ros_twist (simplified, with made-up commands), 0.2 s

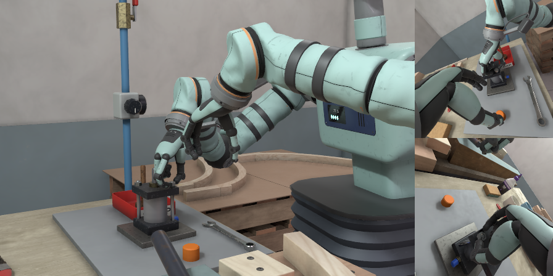R 503 -4 112, 0 0 -100, 77 64 -1, 12, tips 14 21 90, 15 56 92, 6 37 61. L 457 131 200, -19 -17 -97, -66 75 0, 60, tips 12 -3 104, 20 -76 105, 5 -75 105. Base. Camera 705 865 346, -30 -94 -15, -95 31 0

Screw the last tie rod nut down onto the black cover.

right_twist: {linear: {x: -0.001, y: 0.001, z: 0.002}, angular: {x: 0.00, y: 0.01, z: 0.61}}
right_gripper: {position: 0.011}
right_thumb: {thumb_x: 0.000, thumb_y: 0.000, thumb_z: 0.000}
right_index: {index_x: 0.000, index_y: 0.000, index_z: 0.000}
right_middle: {middle_x: 0.000, middle_y: 0.000, middle_z: 0.000}
left_twist: {linear: {x: 0.000, y: 0.000, z: 0.000}, angular: {x: 0.00, y: 0.00, z: 0.00}}
left_gripper: {position: 0.060}
left_thumb: {thumb_x: 0.000, thumb_y: 0.000, thumb_z: 0.000}
left_index: {index_x: 0.000, index_y: 0.000, index_z: 0.000}
left_middle: {middle_x: 0.000, middle_y: 0.000, middle_z: 0.000}
cmd_vel: {linear: {x: 0.000, y: 0.000}, angular: {z: 0.00}}
